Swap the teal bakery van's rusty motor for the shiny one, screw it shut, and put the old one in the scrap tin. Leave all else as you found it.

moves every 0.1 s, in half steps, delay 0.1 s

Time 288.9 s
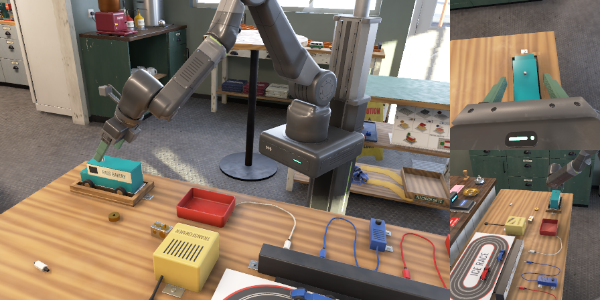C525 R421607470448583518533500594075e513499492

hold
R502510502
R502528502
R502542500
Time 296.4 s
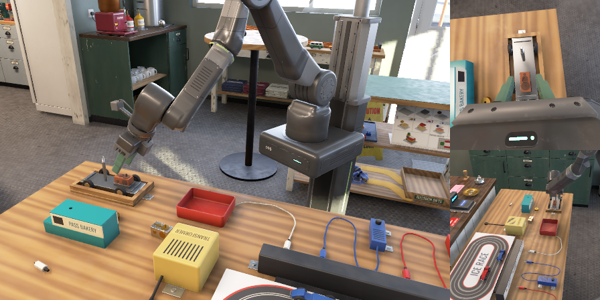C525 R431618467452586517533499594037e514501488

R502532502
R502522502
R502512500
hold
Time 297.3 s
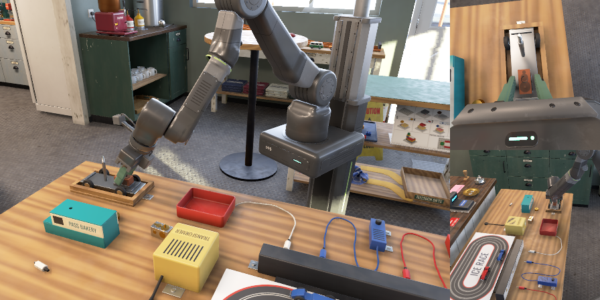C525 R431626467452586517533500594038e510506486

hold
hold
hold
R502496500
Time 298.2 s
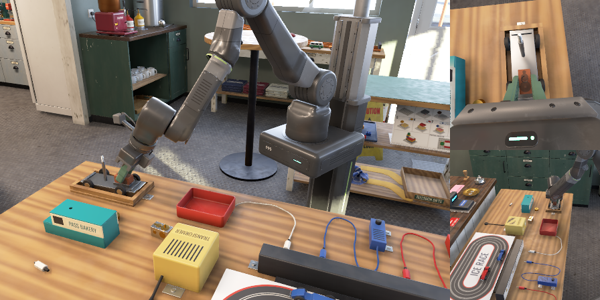C525 R431625467452586517533500594023e511505486

R502492500
R502490500
R502486500
R502480500
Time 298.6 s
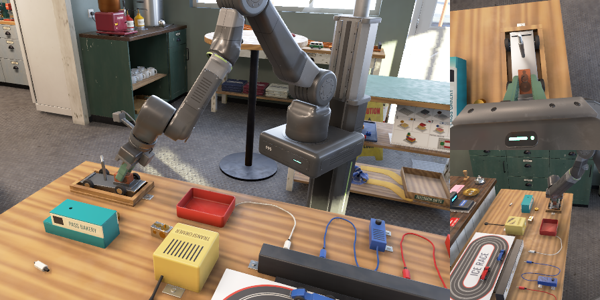C525 R431624467452586517533500594023e511505487

R502472500
R502460502
R502458502
R502460500
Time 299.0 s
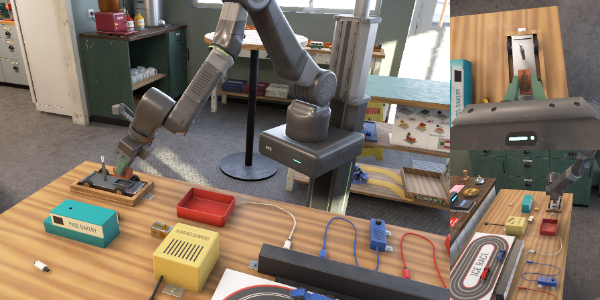C525 R431618467452586517533500594023e514501488

R500472500
hold
R502496500
R502498500
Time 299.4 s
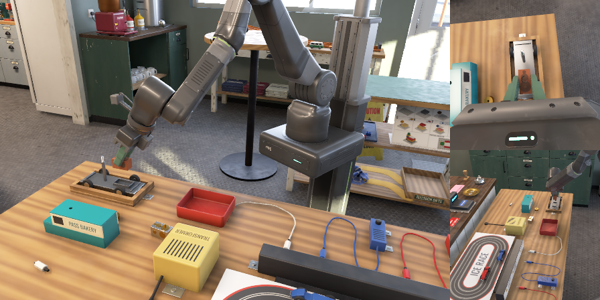C525 R431612467452586517533500594023e516498490

hold
R504486500498498500500
R510466497498494500500
R533458490500490498500
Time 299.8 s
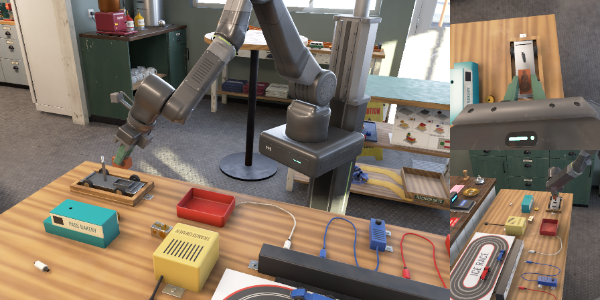C525 R431610467452586516532500595023e517498490

R570464474500484498500
R597476463500480498500
R609488461500476498500
R612498459500474498500
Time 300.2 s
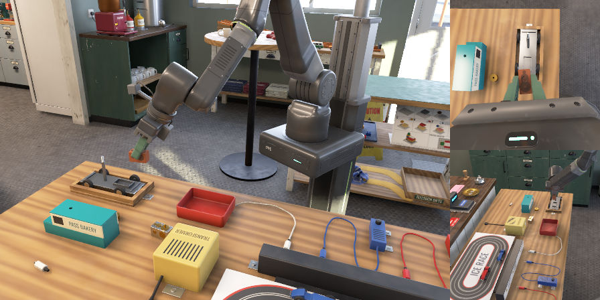C525 R447604461451587510519500598023e527490492

R612500457500474498500
R614500457500474500500
R614500459500474500500
R607510461500476500500
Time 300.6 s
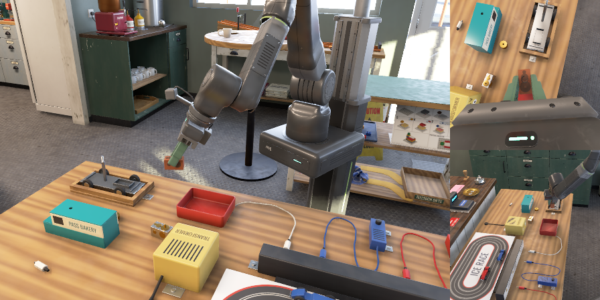C525 R472604451450586500499499600023e541483492

R595530465500476500500
R568544474500480500500
R534548488498488500500
R510536497498494500500
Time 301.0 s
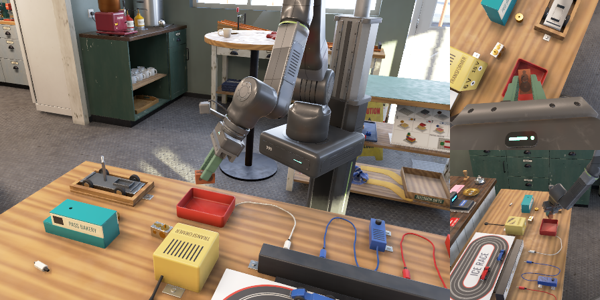C525 R490610444450586492483499599023e548483489

R502516500
hold
hold
R500518502
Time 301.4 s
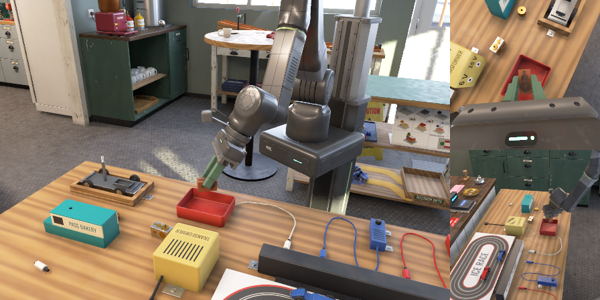C525 R490614444450586491482500598023e546485486

R500538500
R500548500
R500550502
R500546502
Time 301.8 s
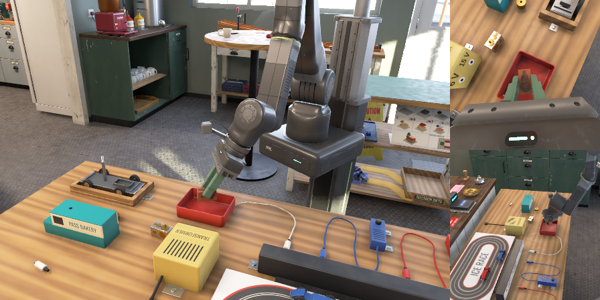C525 R490623443450586491482499598023e541489482

R502538502
R502526502
R502516502
R500508502
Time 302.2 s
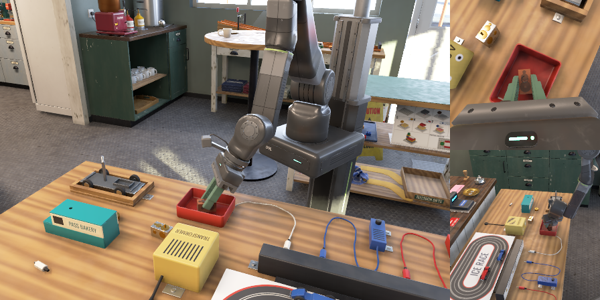C525 R490630443450586491482499598023e535495477

hold
hold
R502500502500500500519
hold
hold
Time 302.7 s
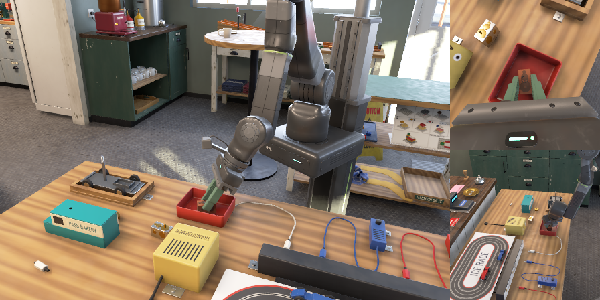C525 R490631443450586491482499598023e535496477

hold
hold
hold
R500488502
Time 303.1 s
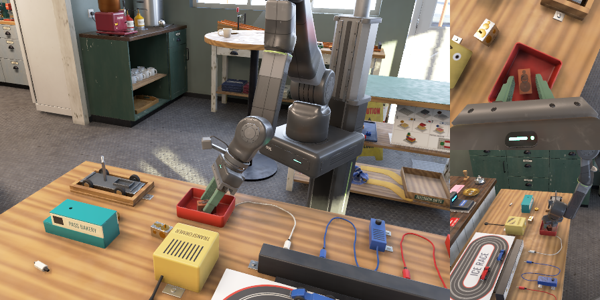C525 R490631444450586491482499598042e535496477

R500470502
R498448500500504498500
R493430495498512496500
R486426486497522494500
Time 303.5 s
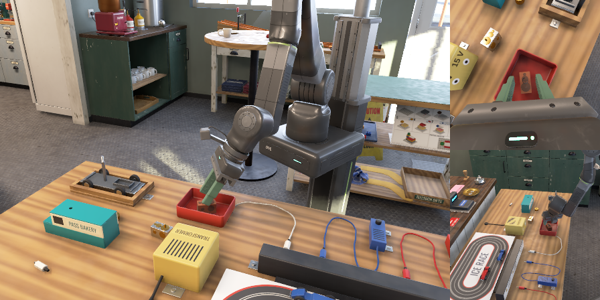C525 R490623443451587492484500599042e539492480

R467446470497532490500
R453468454497540488500
R441484441500546486500
R435494434499548488500
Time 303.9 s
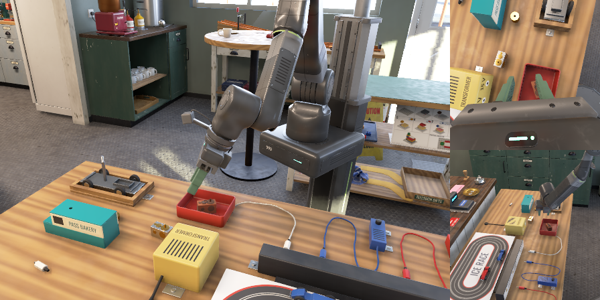C525 R481613435457590502510503599042e544489481

R435502434499544490500
R439506440501538492500
R457514459500528496500
R478524481500518500500
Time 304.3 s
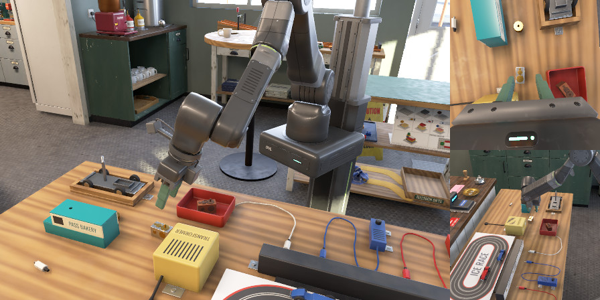C525 R468614421467593514540500592042e536502469

R493518495500508500500
hold
hold
hold
hold
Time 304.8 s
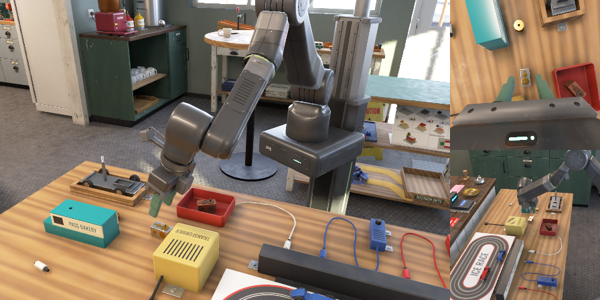C525 R466617419468593517545500589042e533508465

R500520502
R500542502498498500500
R500554502
R500550502
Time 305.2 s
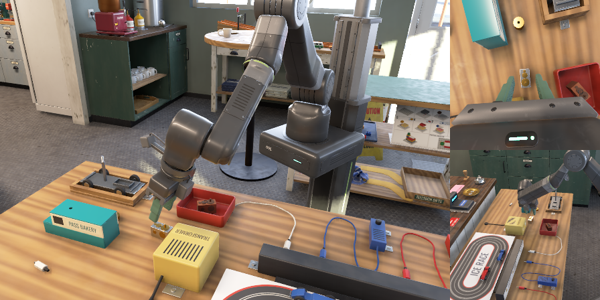C525 R466622419468594516545500589042e532510464

R500542502
R500530502
R500516502
hold
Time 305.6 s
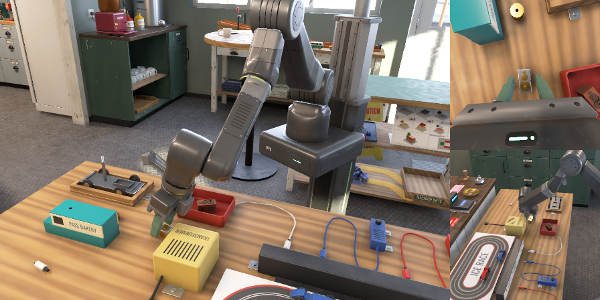C525 R466632419468594516545500590042e530515461

R502498502
hold
R502498502500500500468
hold
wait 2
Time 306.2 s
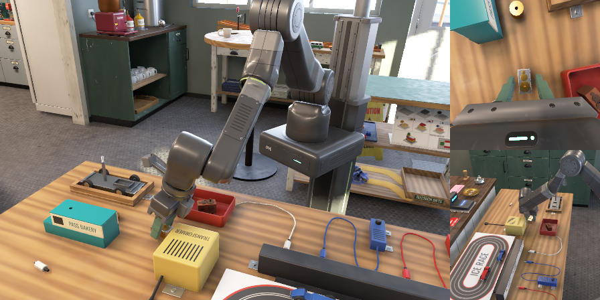C525 R466632419468594516544500590042e530515461

hold
hold
R500494500
R500474502
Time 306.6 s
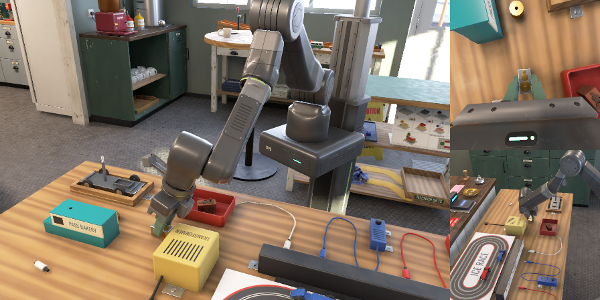C525 R466632419468594516545500590023e530515461

R500448504
R495416509500498502500
R487398521500496500500
R471398541500494500500
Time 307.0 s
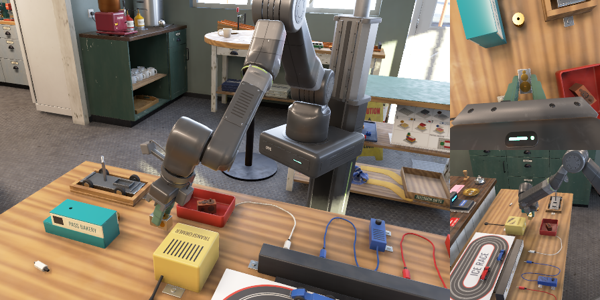C525 R465622420468593515544500590023e532509465

R454412563500494500500
R442440582500494500500
R432464593500494500500
R430484600500494500500
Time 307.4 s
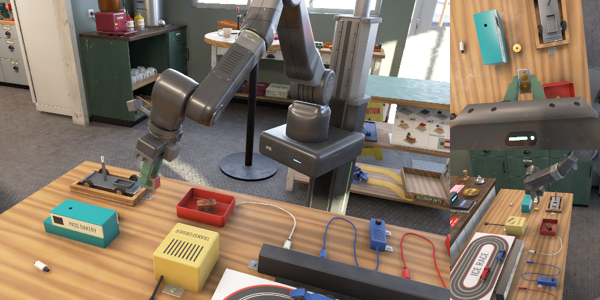C525 R456603432467594513540501592023e531498477

R428494600500494500500
R428500600502494500500
R432504597
R446528578500496502500
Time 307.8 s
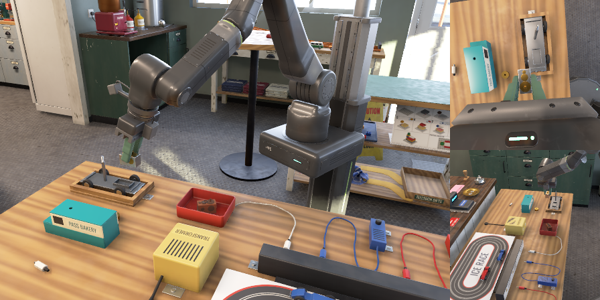C525 R440602454467594512535500594023e523495488

R464554552
R483564526
R497560508
R504550500
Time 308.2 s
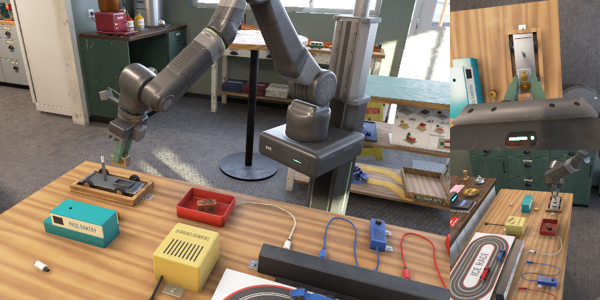C525 R431612467467594511533500594023e514499492

R502540500
R502522500
hold
hold
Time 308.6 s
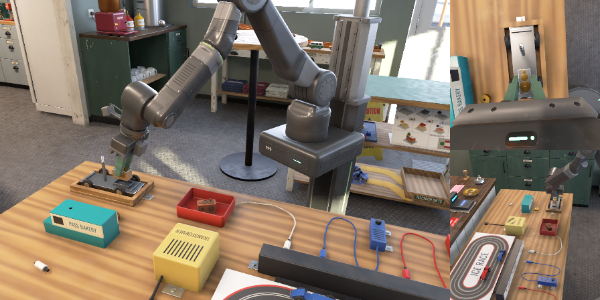C525 R431621467466593512533500594023e511503489

hold
R502504500
R502510500
R502512500
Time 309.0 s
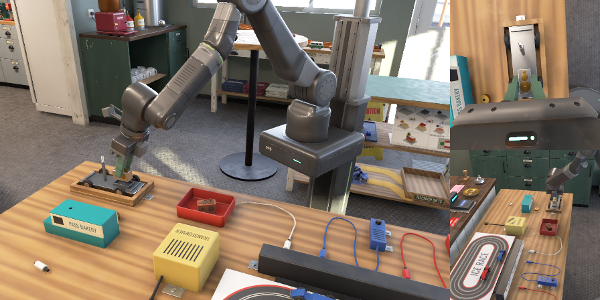C525 R431622467466593511533500594023e511503489

R502510500
R502508500
R502508502
R502508502
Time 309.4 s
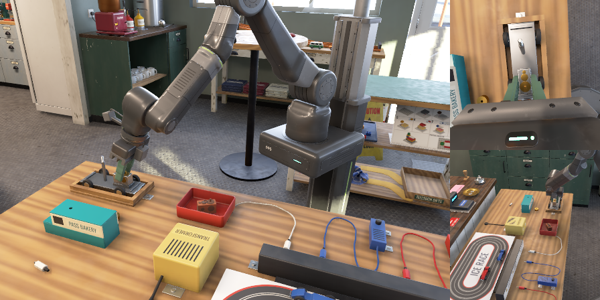C525 R431624466466593511533501594023e510505488

R502506502
hold
R502506500500500498500
hold
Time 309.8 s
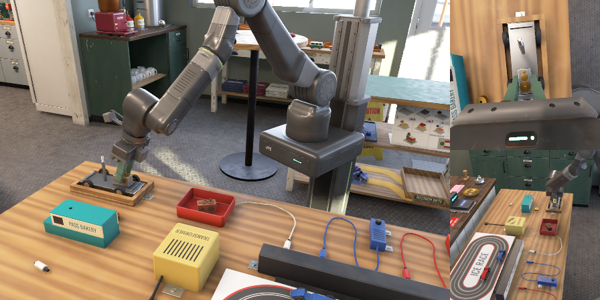C525 R431625467466593511533501594023e509505488

hold
R502510502
R502516502
R502520502
R502520500
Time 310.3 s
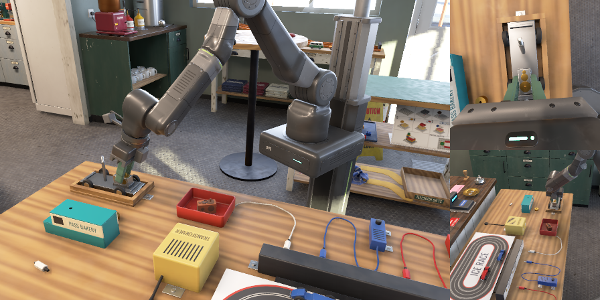C525 R431626466466593511533501594023e509506488

R502520500
R502520502
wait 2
R502514502
R502510502500500500500
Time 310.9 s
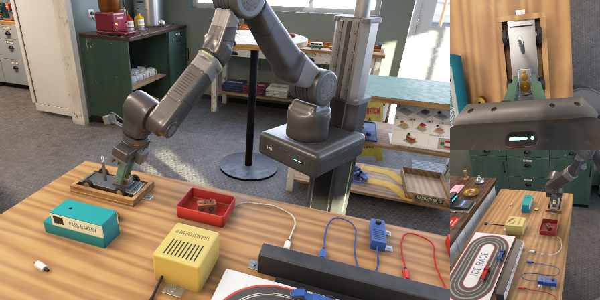C525 R431626466466593512533500594023e509507487

R502506500
R502504500
hold
hold
R502498500
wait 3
R502498500500500500515
hold
hold
